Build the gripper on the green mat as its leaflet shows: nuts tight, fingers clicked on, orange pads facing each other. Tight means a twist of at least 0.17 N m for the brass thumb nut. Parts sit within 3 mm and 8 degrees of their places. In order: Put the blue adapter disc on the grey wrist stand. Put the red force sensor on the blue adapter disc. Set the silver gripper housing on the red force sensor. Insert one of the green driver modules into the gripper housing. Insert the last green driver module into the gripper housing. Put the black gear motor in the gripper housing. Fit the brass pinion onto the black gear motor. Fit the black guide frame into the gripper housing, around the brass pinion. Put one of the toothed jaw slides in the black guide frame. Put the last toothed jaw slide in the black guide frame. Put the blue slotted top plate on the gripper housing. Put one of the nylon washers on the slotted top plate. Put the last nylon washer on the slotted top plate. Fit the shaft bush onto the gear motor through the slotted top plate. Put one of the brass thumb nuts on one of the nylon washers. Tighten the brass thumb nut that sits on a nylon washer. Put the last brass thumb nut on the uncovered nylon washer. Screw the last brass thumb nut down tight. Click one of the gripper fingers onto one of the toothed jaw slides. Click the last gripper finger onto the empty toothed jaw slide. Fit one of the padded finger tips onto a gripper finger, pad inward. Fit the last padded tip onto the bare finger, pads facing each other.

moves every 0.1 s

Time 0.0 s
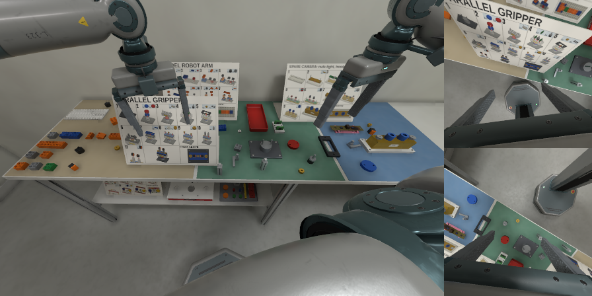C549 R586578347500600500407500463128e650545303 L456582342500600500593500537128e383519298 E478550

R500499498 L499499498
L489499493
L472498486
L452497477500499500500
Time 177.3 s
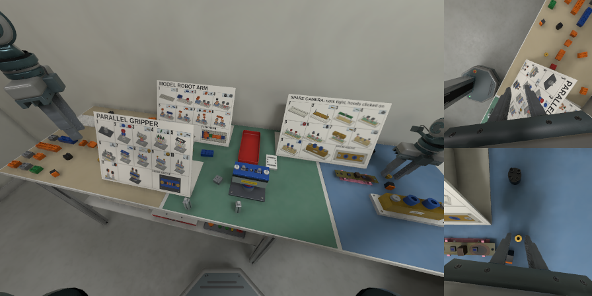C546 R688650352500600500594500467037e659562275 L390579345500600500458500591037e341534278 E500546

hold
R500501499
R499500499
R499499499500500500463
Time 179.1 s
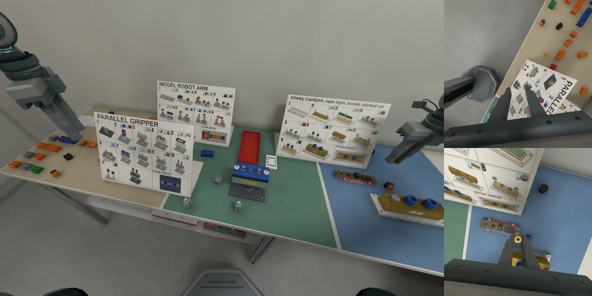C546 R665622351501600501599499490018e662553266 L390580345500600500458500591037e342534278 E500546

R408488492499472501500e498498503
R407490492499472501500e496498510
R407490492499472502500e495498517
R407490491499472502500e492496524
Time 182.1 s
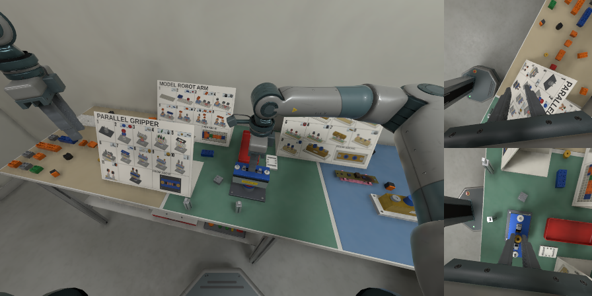C546 R527617341500600500523500597018e611550330 L390580344500600500458500591037e342534277 E500546

hold
R503500498
hold
hold
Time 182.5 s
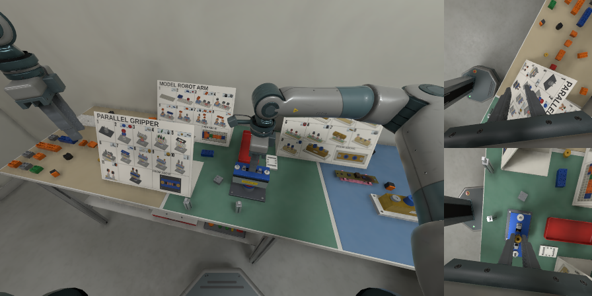C546 R528618341500600500523500597018e612550330 L390580344500600500458500591037e342534277 E500546

R501499499
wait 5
R500500499
R500501499
R500502499
R501502499
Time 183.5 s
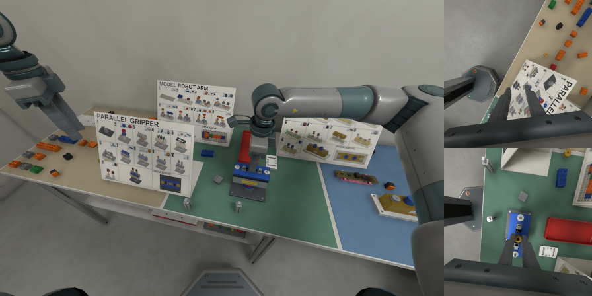C546 R528618341500600500523500597018e612551330 L390580344500600500458500591037e342534277 E500546

R501502499
R501503499
R501504499
R501506499
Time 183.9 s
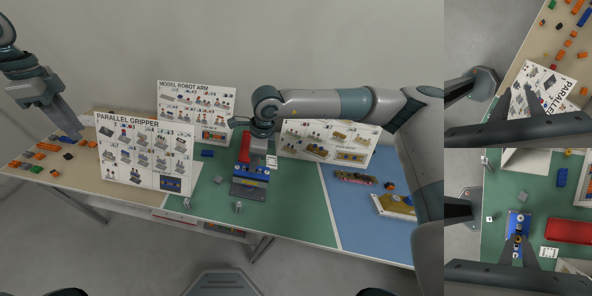C546 R528619341500600500523500597018e612551330 L390580344500600500458500591037e342534277 E500546

R501507499
R501508499
hold
R501507499
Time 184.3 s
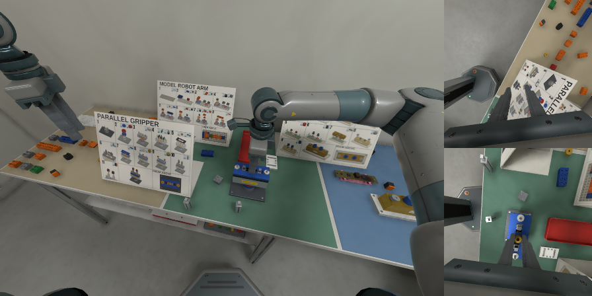C546 R528620341500600500523500597018e612552331 L390580345500600500458500591037e342534278 E500546

hold
hold
hold
R501503499
R501501499
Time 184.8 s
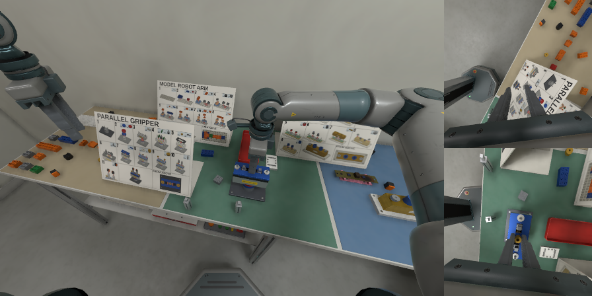C546 R528620341500600500523500597018e612552330 L390580345500600500458500591037e342534278 E500546

R501500499
R502500498
R502501498
hold
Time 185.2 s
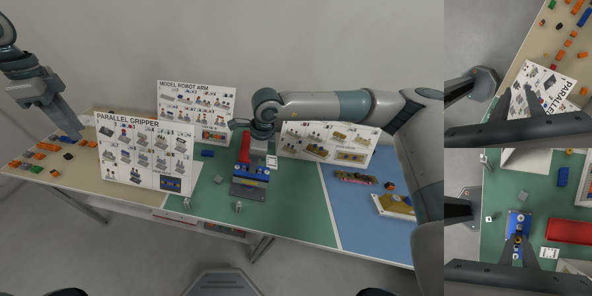C546 R528620341500600500523500597018e612552330 L390580345500600500458500591037e342534277 E500546

R502502499
R501503499
hold
R501504499
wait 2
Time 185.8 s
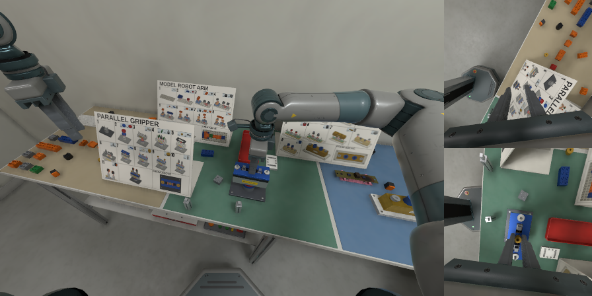C546 R528621341500600500523500597018e612553330 L390580345500600500458500591037e342534278 E500546

hold
hold
R501500499500500500519
hold
hold
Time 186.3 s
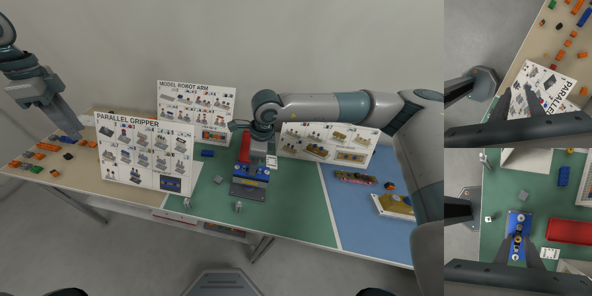C546 R528621341500600500523500597031e612553330 L390580344500600500458500591037e342534277 E500546

hold
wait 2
R501486498e501489500 Le501500502
R501470499
R501447499
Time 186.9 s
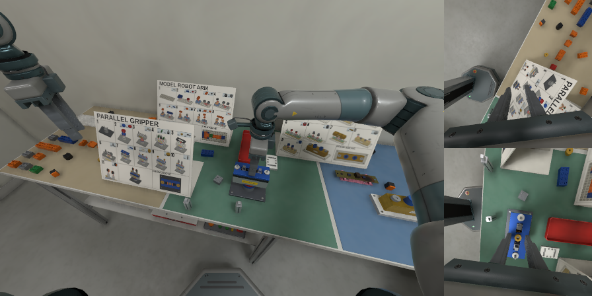C546 R528618340500600500523500597037e612550330 L390580344500600500458500591037e342534277 E500546

R501432499
R501424499
R501425498
R501432499e496459495
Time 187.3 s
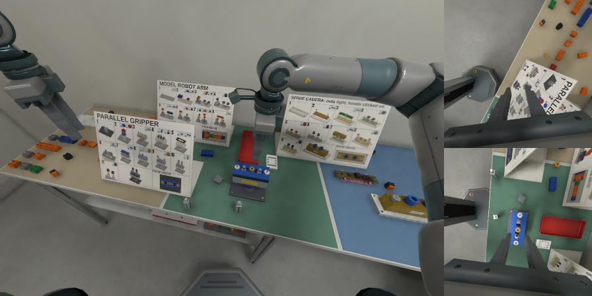C546 R528596341500600500523500597037e612537329 L390580344500600500458500591037e342534277 E500546

R501442498
R501455499
R501467498
R501479499
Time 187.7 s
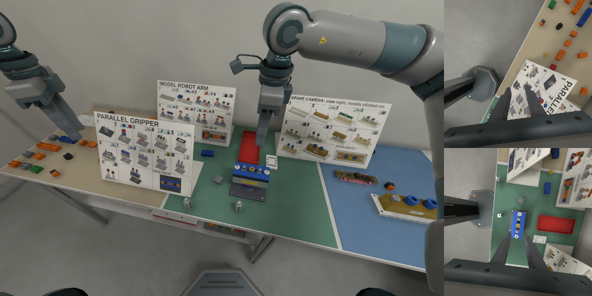C546 R528580341500600500523500597037e611527327 L390580344500600500458500591037e342534277 E500546

hold
hold
hold
hold
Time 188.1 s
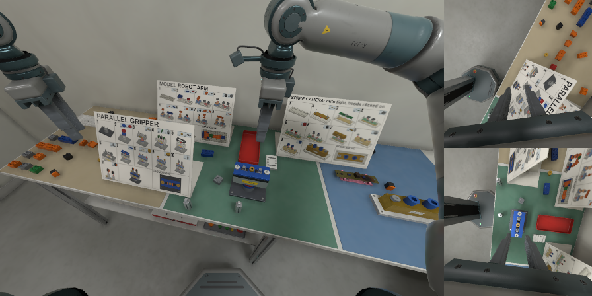C546 R528578341500600500523500597037e610526327 L390580344500600500458500591037e342534277 E500546

B500501500
B502508500
B505522499
B508537498
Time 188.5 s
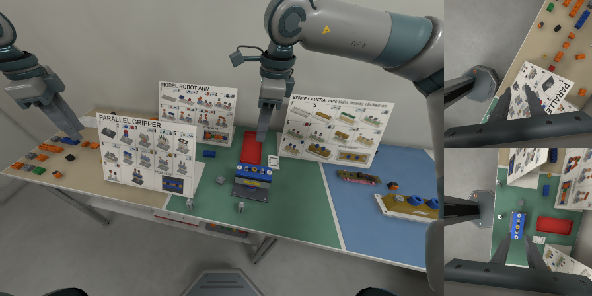C546 R527578341499600500523500597037e609526327 L389579345500600500458500591037e341534277 E500546

B510549498
B511555498
B511556498
B510551498
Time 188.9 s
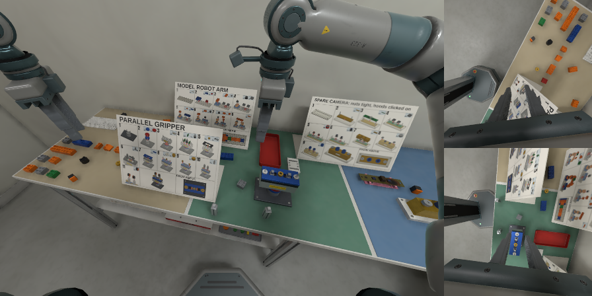C546 R528578341501600500523500597037e614526326 L390580344501600500458500591037e346534276 E500546

B508541498
B506527499
hold
hold
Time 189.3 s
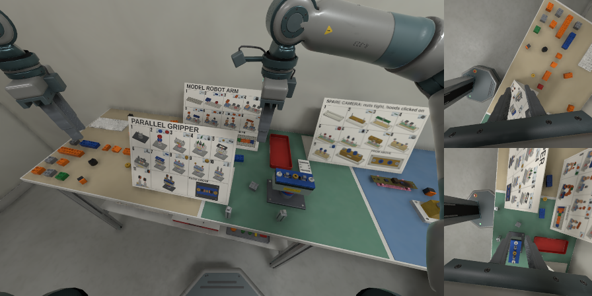C546 R529578340501600500523500597037e613526326 L391580344501600500458500591037e344534277 E500546

hold
hold
hold
hold
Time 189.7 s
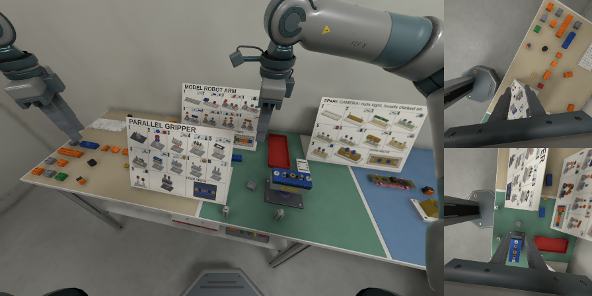C546 R528578341500600500523500597037e610526327 L390580344500600500458500591037e342534277 E500546

hold
hold
hold
hold
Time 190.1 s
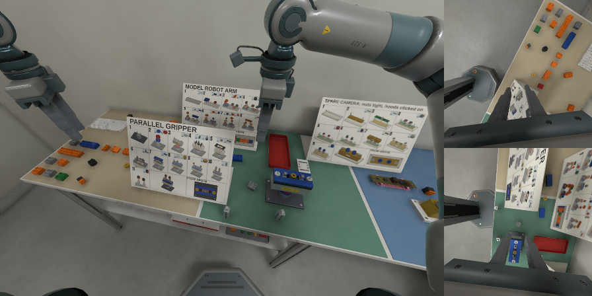C546 R528578341500600500523500597037e610526327 L390580344500600500458500591037e342534277 E500546

hold
hold
R494500508500510500506
R487502518500521500500
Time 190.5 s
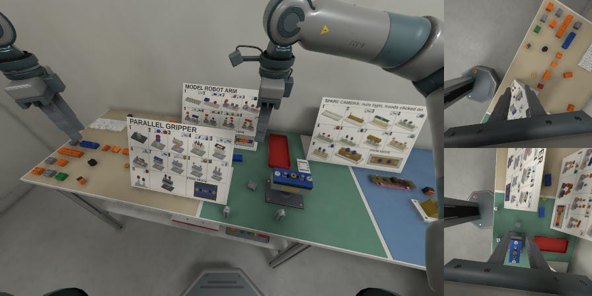C546 R527578342500600500527500596043e610526327 L390580344500600500458500591037e342534277 E500546

R478503531500535500500
R471505541501544500500
R467505547501551500500
R465507548501554500500
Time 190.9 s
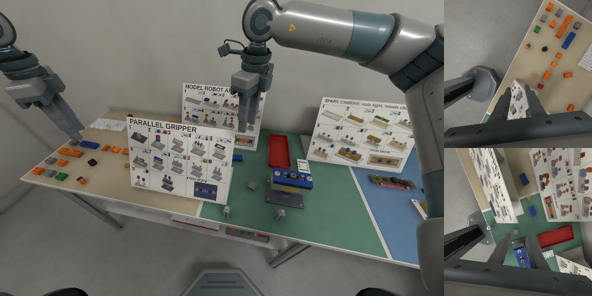C546 R518579355501600499569500573043e600525331 L390580344500600500458500591037e342534277 E500546

R466511547501555500500
R469519544502553500500
R472535541502547500500e462511514
R474551538502540500500
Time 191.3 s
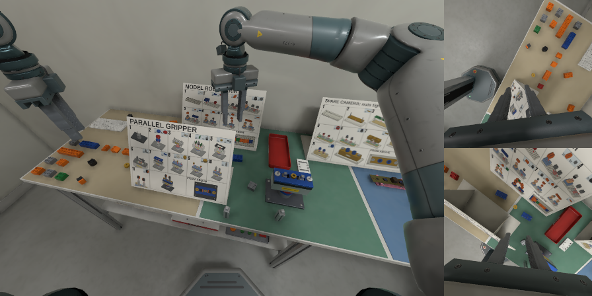C546 R508587369501600499597500525043e587525336 L390580344500600500458500591037e342534277 E500546

R477564534502533500500
R479572529501530500500
R482573525501527500500
R484571522501525500500
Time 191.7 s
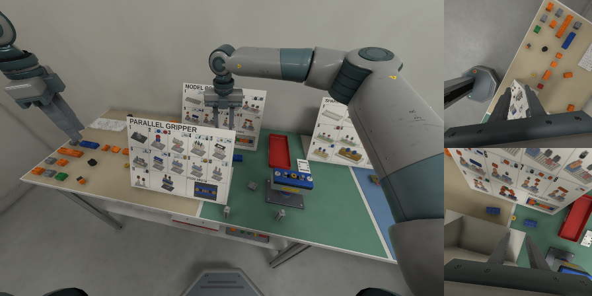C546 R501609379501600499600499491043e578535340 L390580344500600500458500591037e342534277 E500546

R487563519502522501500
R489553516502519501500
R492541512502514501500
R494530508501511500500
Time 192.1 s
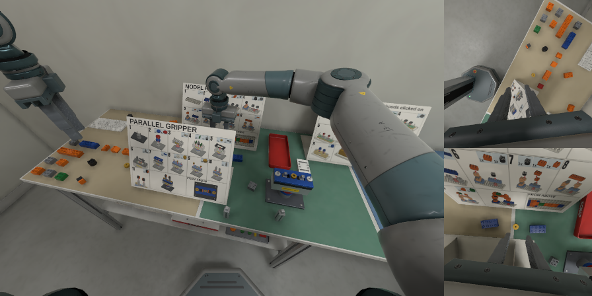C546 R497625384500600500596500471043e571546343 L390580344500600500458500591037e342534277 E500546

R496519505
hold
hold
hold
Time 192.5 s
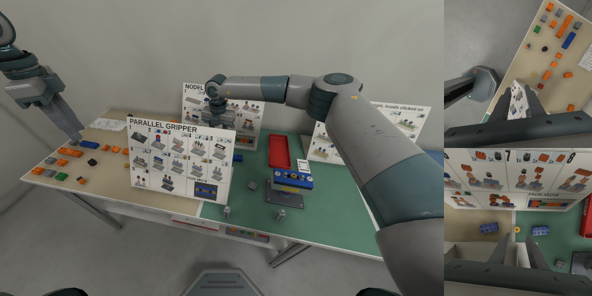C546 R496629385501600500595499467043e569549343 L390580344500600500458500591037e342534277 E500546

hold
R500505500500492501489
R499511501500485501500
R499518502500479500500
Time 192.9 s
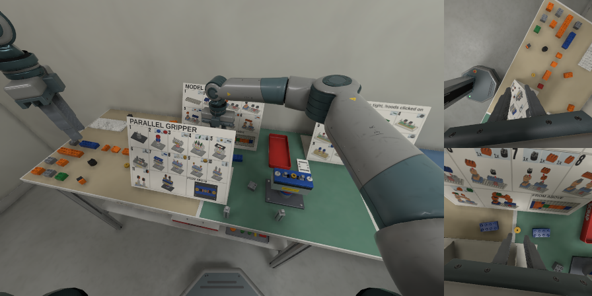C546 R496631386500600500597500476032e569550343 L390580344500600500458500591037e342534277 E500546

R499523502500479500500
R500528501500484500500
R500532500
R501534499
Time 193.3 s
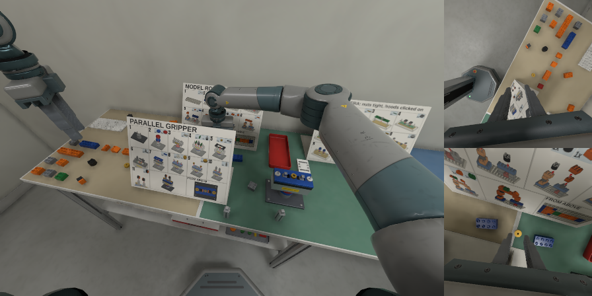C546 R495641386500600499600499493032e567556343 L390580344500600500458500591037e342534277 E500546

R501534499
R502529499
R501522499
R501513499
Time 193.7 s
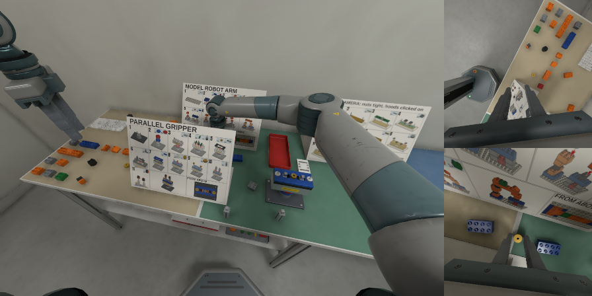C546 R495649386500600499600500493032e566562343 L390580344500600500458500591037e342534277 E500546

hold
R501502499
hold
R501499499500500500486
